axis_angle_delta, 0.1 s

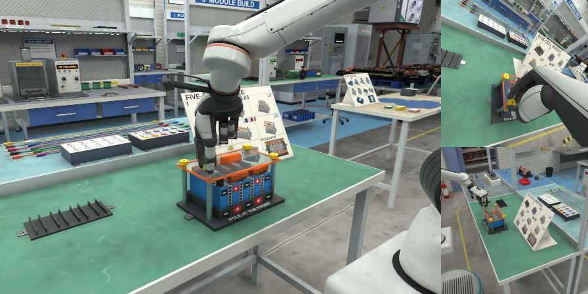R 514 215 168, -1 0 -100, 90 -44 -1, 13, tips 21 48 176, 34 82 178, 8 83 177, -15 61 79, -31 60 72. Base. Camera -107 625 438, 78 -56 -30, -58 -81 1

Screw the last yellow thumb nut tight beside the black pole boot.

position: -0.1 0.0 -0.2; gripper: 0.0; thumb: 0.3 1.9 -0.6; index: -0.2 -1.0 -0.4; middle: 0.0 -0.8 -0.4; ring: 0.0 0.0 0.0; little: 0.1 0.0 0.0
base: 0.0 0.0 0.0
